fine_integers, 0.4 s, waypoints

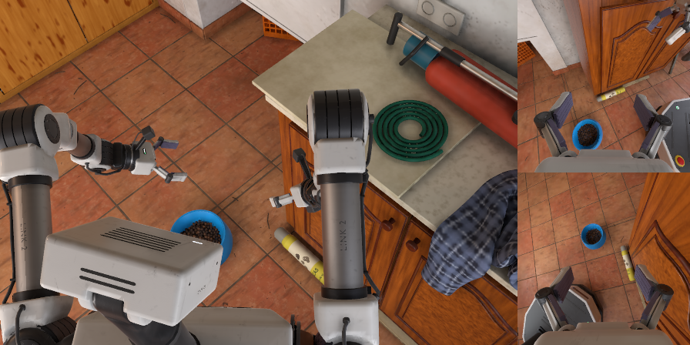R 545 -145 675, 42 44 -79, 53 -83 -17, 96. L 624 142 711, 29 -79 -54, -94 -34 -1, 96. Camera -119 -188 1807, 54 9 -84, 5 -100 -8
54459,-14534,67453,-26094,-6791,-7816,9600,62414,14226,71065,19250,-13624,10597,9600

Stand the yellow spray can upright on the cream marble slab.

54461,-14593,63988,-26093,-6791,-7816,9600,62389,14224,67573,19253,-13632,10607,9600
